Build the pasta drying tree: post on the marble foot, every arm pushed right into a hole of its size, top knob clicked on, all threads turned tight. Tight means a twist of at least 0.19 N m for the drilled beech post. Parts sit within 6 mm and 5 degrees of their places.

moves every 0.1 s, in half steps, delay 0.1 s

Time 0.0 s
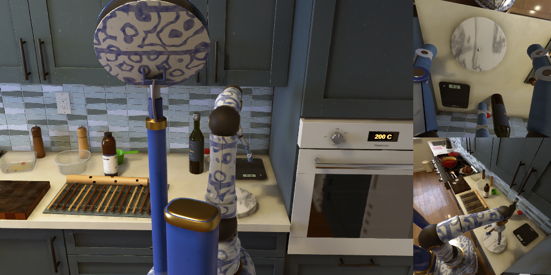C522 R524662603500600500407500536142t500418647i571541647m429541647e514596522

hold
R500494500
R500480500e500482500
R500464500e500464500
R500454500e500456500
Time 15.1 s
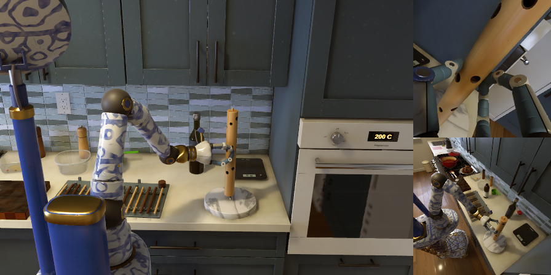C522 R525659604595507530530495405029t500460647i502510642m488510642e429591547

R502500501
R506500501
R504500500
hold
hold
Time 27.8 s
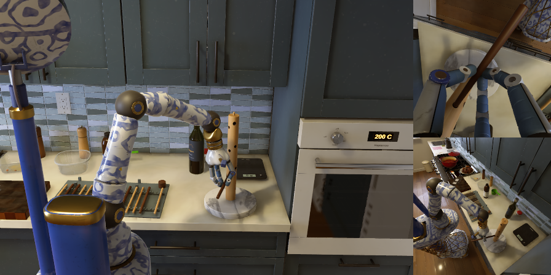C522 R516681581519598494405520525007t500481647i505505646m493505646e442590540

R503502503
R502502505
R500502504
hold
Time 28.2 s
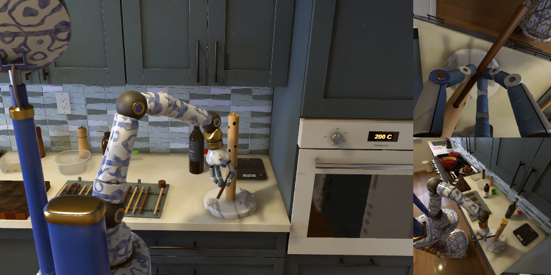C522 R517682582519598494405520525007t500481647i505505646m493505646e442591540

hold
hold
R503496512t500509496i491493493m509494495
R507494525t500511495i489492492m510493493
R509496534
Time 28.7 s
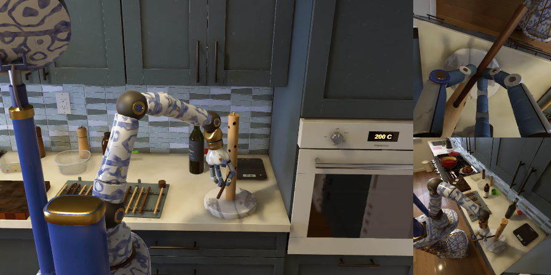C522 R517681584519598494405520525006t500482647i505504646m493504645e443592542

R507498534499502502500m510494494
R496498524501514503500
R485500515504528506500
R477498514505538509500e495508517
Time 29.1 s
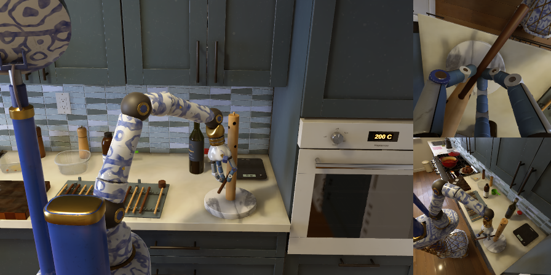C522 R517681590517598493407518532006t500482646i505504646m493504645e445594546

R472500519506546511500
R471500522507548509500
R474498524507548509500
R478498525509548510500
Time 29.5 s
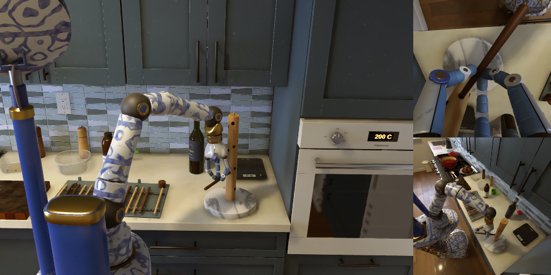C522 R511681594507600494425509565006t500482646i505504646m493504645e444595550

R479500528509548508500
R481498529510548507500
R485498530510548507500
R488500532512548507500
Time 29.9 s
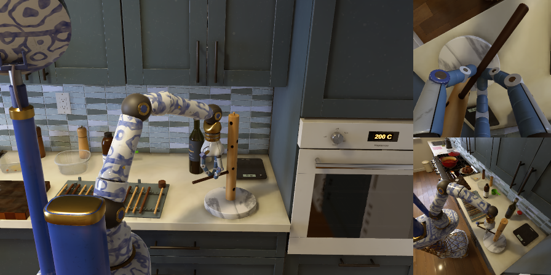C522 R507681600501600498449502586006t500482646i505504646m493504645e444597552

R490500533513548506500
R492498534512548503500
R496498535512548503500
R502498536513548501500
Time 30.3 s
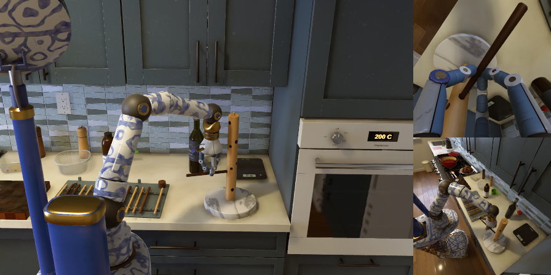C522 R505681607499600507483493598006t500482646i505504646m493504645e443597554

R507498534513550499500
R510498533513548499500
R513500530512548498500
R513500525510542498500
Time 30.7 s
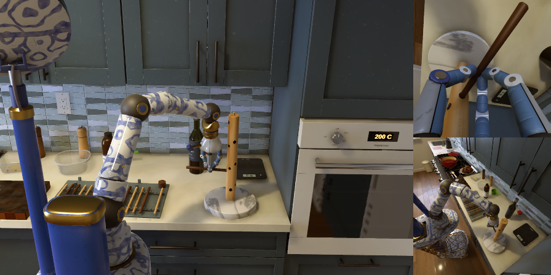C522 R506680615503599515519484597006t500482646i505504646m494504645e442598556

R511500520508534497500t500510496
R509498510505520498500t500507497i494496495m505497496
Rt500502499i504501499m496502500
R503500499501500498500t500499500i511505500m490505501
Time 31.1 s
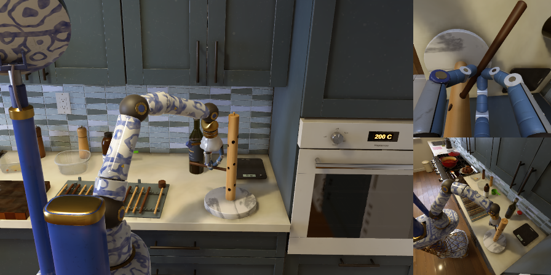C522 R508680619508598519539480590005t500484646i506504645m493504645e441599557

Rt500497501i511506501m490506502
Rt500496501i509505502
R500498500i505503501m496503501
R499488497e493498501
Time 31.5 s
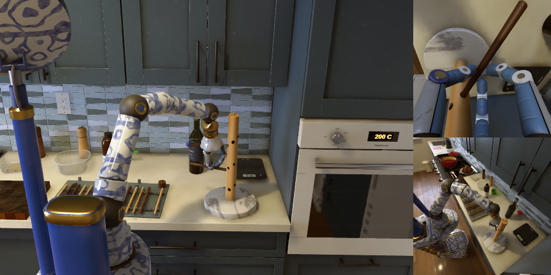C522 R508680619508598519539479590022t500480647i516509646m484509646e441599557

R493476497
R475466502500502500500m499500500
R459464508500504500500
R454470511
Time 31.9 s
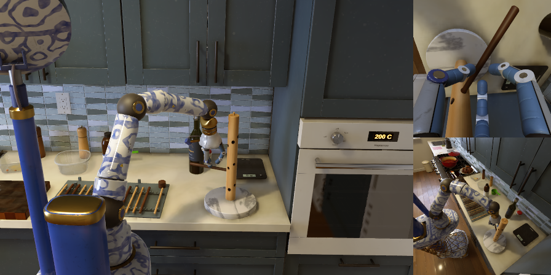C522 R505675619509598519539479590025t500479647i518510646m482510647e437596555

R460480511
R477490507
R491496505
hold
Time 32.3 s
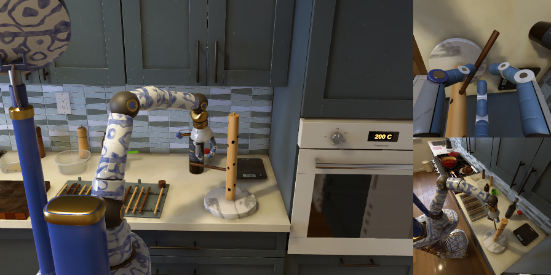C522 R498671621509598519540479589025t500479647i518510646m482510647e434595553

hold
hold
R467514490498480499500
R436526481496460498500
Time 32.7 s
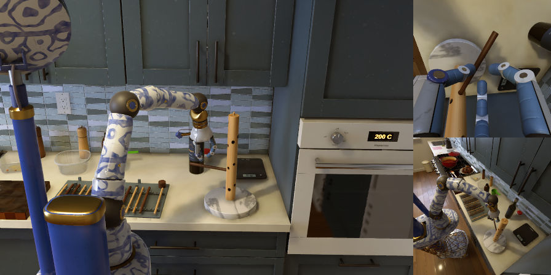C522 R495673620508598519535480591025t500479647i518510646m482510647e433594552

R421528476495446496500
R422530479493436497500
R427530481491432496500
R432528481491430496500
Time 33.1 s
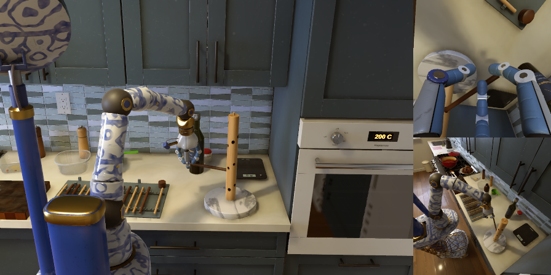C522 R477680615503599516484484598025t500479647i518510646m482510647e430590543

R434526480491430496500
R438526482491432496500
R439526484491432496500
R439526484491430496500
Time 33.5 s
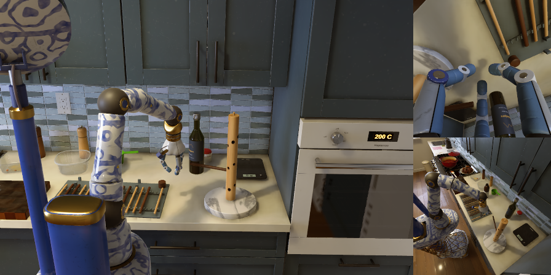C522 R465685611499599511443490581025t500479647i518510646m482510647e428588540

R437528484493430497500
R435530483493432497500
R431534483492432494500
R427538481492432494500
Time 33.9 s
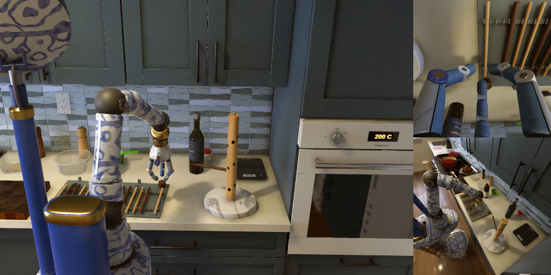C522 R451691608499600505409497542025t500479647i518510646m482510647e426588538

R422544479493436497500
R424550480494446498500
R447556486496468498500
R473558493498488499500
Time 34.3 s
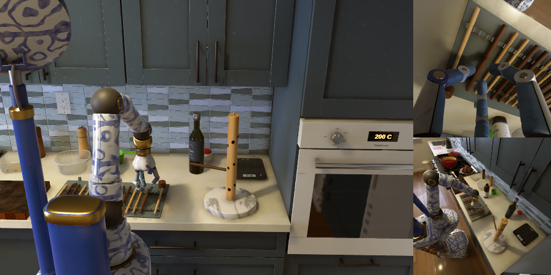C522 R436702603500600500400500505025t500479647i518510646m482510647e423588540

R490538498
R498514499
R500500500
R500500500
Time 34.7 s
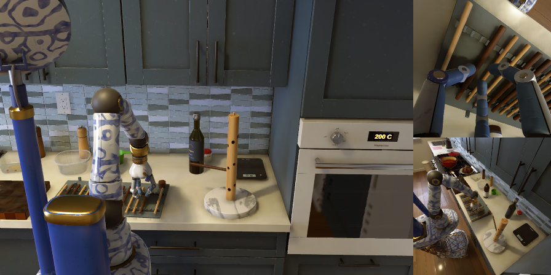C522 R435707603500600500400500504025t500479647i518510646m482510647e423589543

hold
hold
R501520518
R500540535e492524553
R501542533e491524551
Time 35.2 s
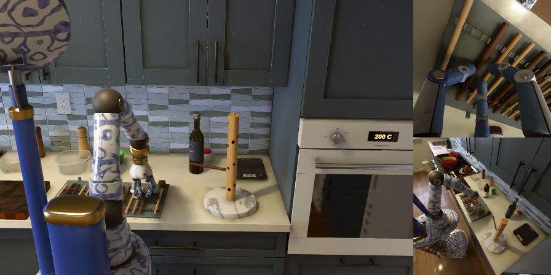C522 R435712606500600500400500504025t500479647i518510646m482510647e422592549

R501528518
R500516504
R501508503t500503500i498499500m503499500
Rt500505500i496498500m504498500
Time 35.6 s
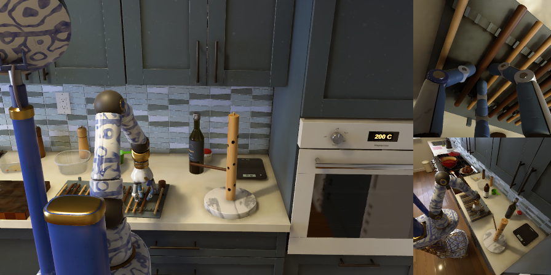C522 R435716609500600500400500504025t500480647i518510646m483510647e422594553

Rt500505500m504498500
Rt500500499i496498500m504497500
Rt500499499i496497500m504497500
Ri496497500m505497500
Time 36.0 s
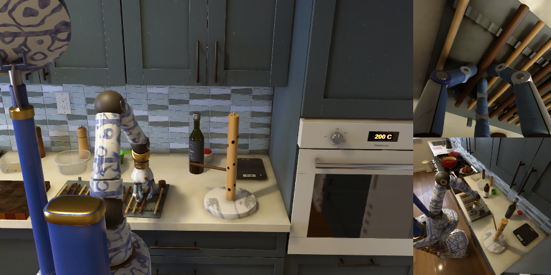C522 R435716609500600500400500504017t500481647i513508647m487507647e422594553

Ri496497500m505497500
Ri495497500m505497500
R500500500i495497500m500500499
Ri495497499
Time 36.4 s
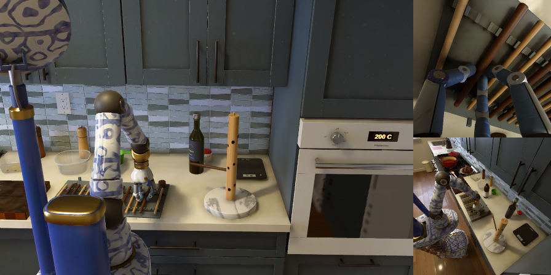C522 R435716609500600500400500504011t500480647i508505647m491506647e422594553

Ri498498499m502498499
Rt500504498i495496496m507495497
Rt500506498i493495495m509494496
R500494500
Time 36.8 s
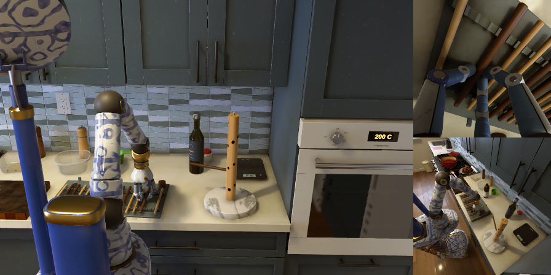C522 R435716609500600500400500504008t500480646i506504646m493504646e422594553

R500486500t500506498i495496497m506496497
R500470500i494496497m506496497
R501456498
R509450493500502500500
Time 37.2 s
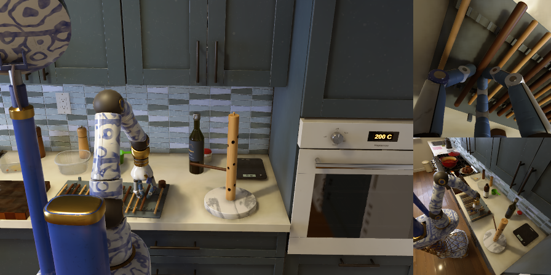C522 R435710609500600500400500504007t500480647i506504646m494504646e422592549

R526454485500504500500i494496496
R556468467500508500500
R584482452499512502500
R601490444497516501500
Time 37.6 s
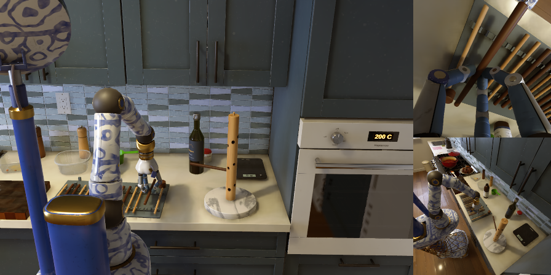C522 R446703603500600501401500510007t500480647i506504646m494504646e426589541

R608490438498518499500
R609490436498518499500
R609490436500520500500
R610490437499520497500
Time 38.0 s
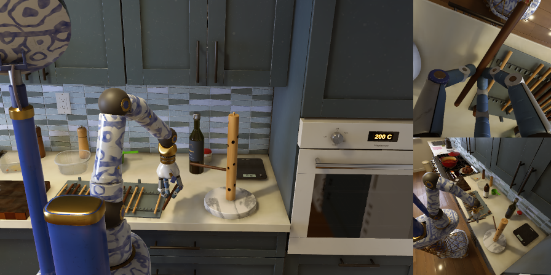C522 R469701589499600500403499524007t500480647i506504646m494504646e431588537

R610488437499520497500
R610488437498518499500
R610490439498516499500
R605492445499512497500
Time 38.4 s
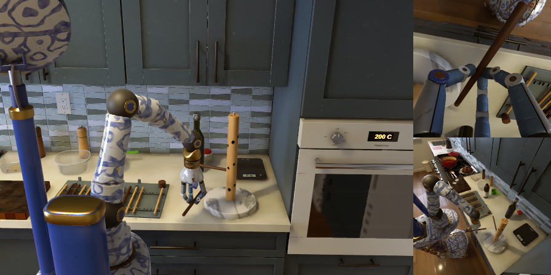C522 R493699576499600500407499536007t500480647i506504646m494504646e438589537

R595494456499508497500
R576502485
R556508511e529522539
R530508515
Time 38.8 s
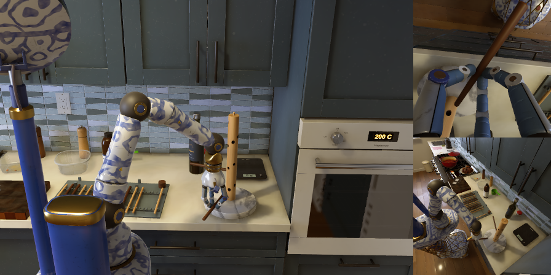C522 R510699571499600500408499540007t500480647i506504646m494504646e446593543

R509504508
hold
hold
hold
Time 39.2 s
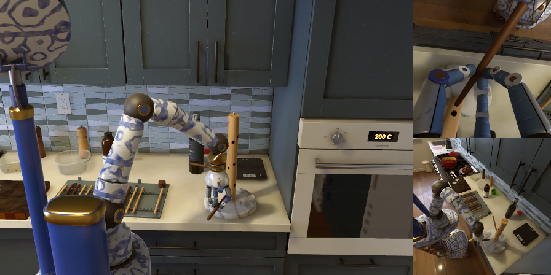C522 R511699573500600500408500540007t500480647i506504646m494504646e447594544

R504496526
R510496548
R509498543
R506500522
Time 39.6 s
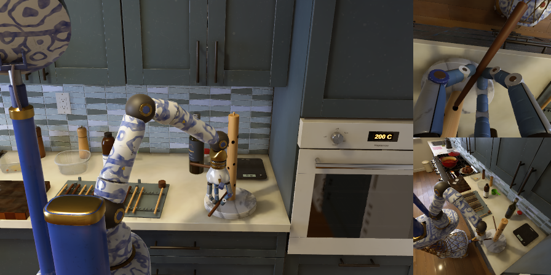C522 R513699580500600499408500540007t500480647i506504646m494504646e448596548

R502500510
R503502508
R503504508
R502504505
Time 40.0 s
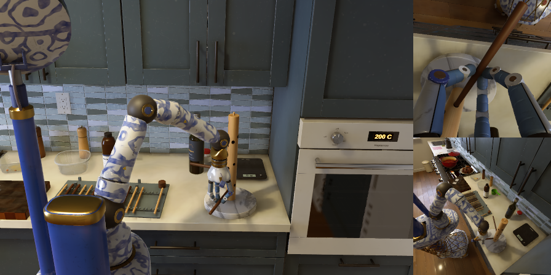C522 R513700582500600500408500540007t500480647i506504646m494504646e449597549

R500502504
R502502505
R501502507
R501502507
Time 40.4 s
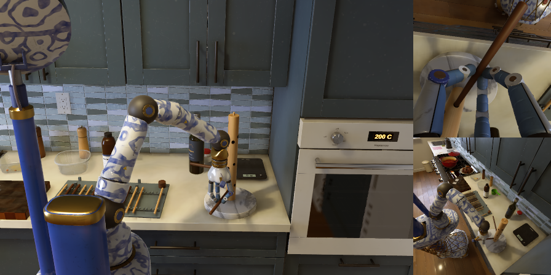C522 R513700583500600500408500540007t500480647i506504646m494504646e450597550

R500502504
hold
hold
hold
R509498510503496499500t500509496i491494494m510494494
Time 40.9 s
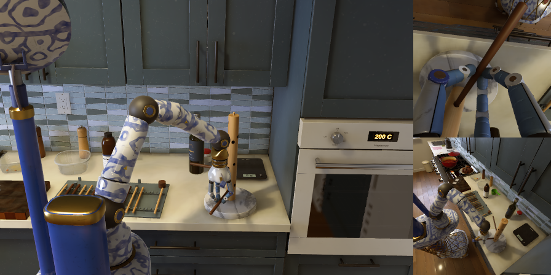C522 R514701583500600500408500540007t500480647i506504646m494504646e450598551

R516498522503494499500t500510496i489493493m511493493
R517500531503496499500m512493493
R512500533501500498500t500510496
R498498525500514500500
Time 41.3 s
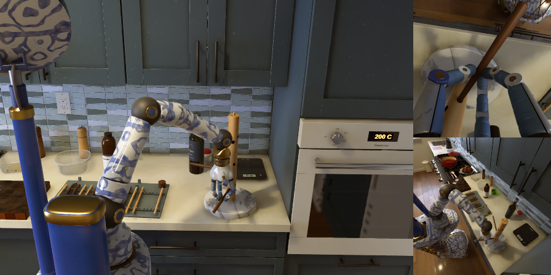C522 R516701588501600501407500537006t500481646i506504646m494504646e452600553

R485498520500530500500
R476498520503542499500m511493493
R472500525503548499500
R472500529500552500500
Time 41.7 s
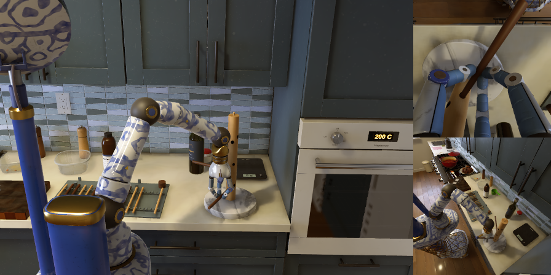C522 R513700593501600501419500558006t500481647i506504646m495504646e448600556

R475500533500554500500
R479500534502554501500e478510525
R482498536502552501500
R488498538500552500500
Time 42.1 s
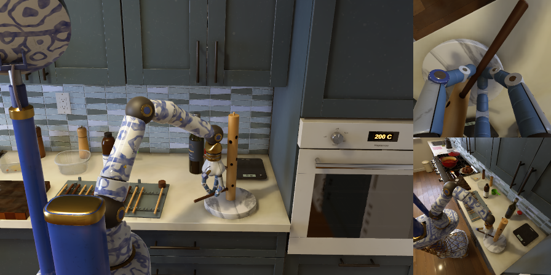C522 R508701599501600501447500585006t500481647i506504646m495504646e444602561

R491500540500552500500
R498500540500552500500
R502500540502552501500
R505500535503546499500
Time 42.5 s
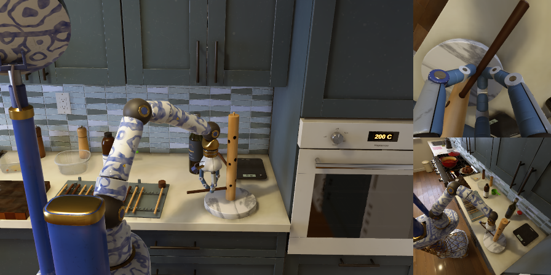C522 R506700608501600500483500598005t500481646i507503646m495503646e442606567

R504500526501538498500t500509496i488494493
R504500515500522500500t500507497i493497495m505497495
Rt500502499i503503499m495503499
R502502501t500498501i509506501m489506501
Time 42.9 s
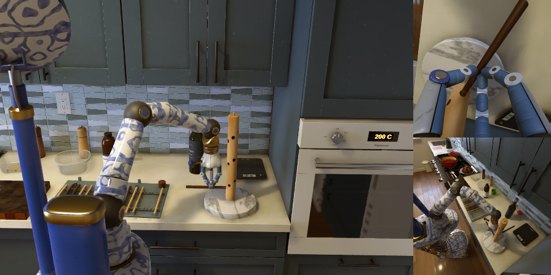C522 R506700612501600500505500600005t500483646i507504645m494504645e442609569

Rt500497501i510506501m489506502
Ri509505502
hold
Ri502501500
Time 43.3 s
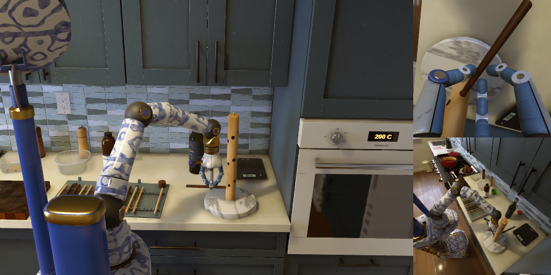C522 R507701612501600500505500600022t500480647i516510647m484509647e442609569

R498498499
R498488499
R494474499
R477466499
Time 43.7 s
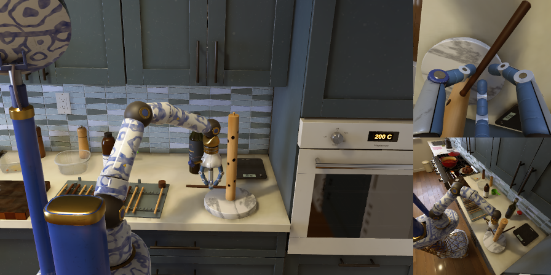C522 R506698612501600500505500600024t500480647i517510646m483510647e441607568

R457464499501500503500
R452470499e470480485
R461480500499500502500
R475490502
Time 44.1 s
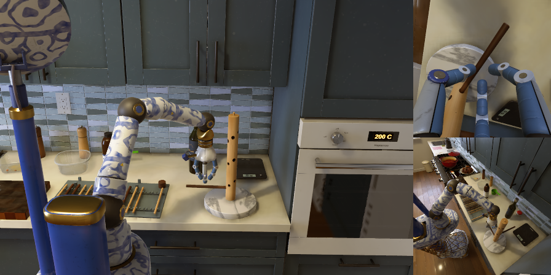C522 R497692612501600501505499600024t500480647i517510646m483510647e435603565

hold
R498500499
hold
hold
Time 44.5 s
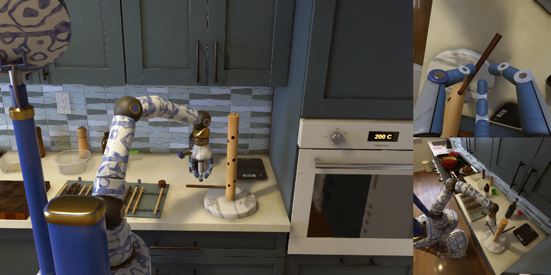C522 R496691612500600500505500600024t500480647i517510646m483510647e434602564

hold
R472504494500482500500
R444510489500462500500
R433512484500448500500
R434514487500438500500
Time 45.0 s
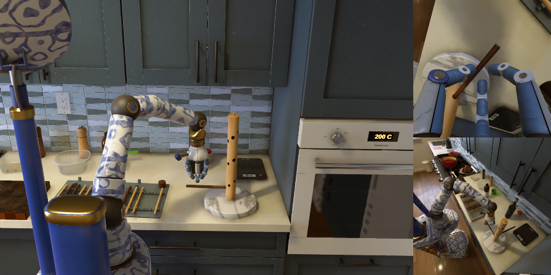C522 R488693611500600501487499599024t500480647i517510646m483510647e431598559

R438512488498434499500
R440510487497434501500
R442510488499436502500
R446512488500436500500
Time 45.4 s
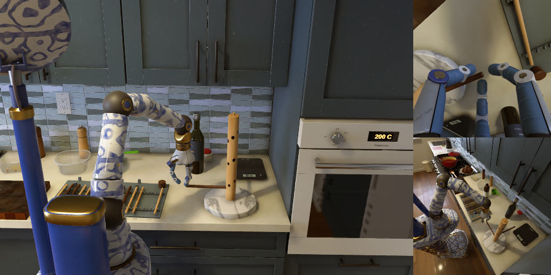C522 R475695608500600500442500581024t500480647i517510646m483510647e428593551

R445512487498434499500
R442512488497434501500
R439512489499436502500
R436512487500436500500
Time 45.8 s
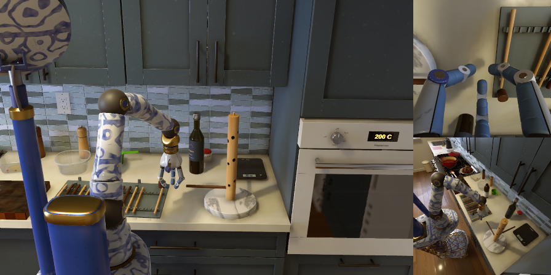C522 R463698605500600500410500544024t500480647i517510646m483510647e426591545

R438516486500444500500
R445524487500454500500
R466536492499472502500e488502512
R486544498499490502500e493510527
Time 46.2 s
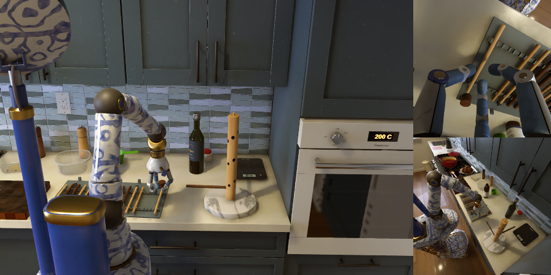C522 R450704602500600500400500506024t500480647i517510646m483510647e424590543

R496532500500498500500
R500512500
hold
hold
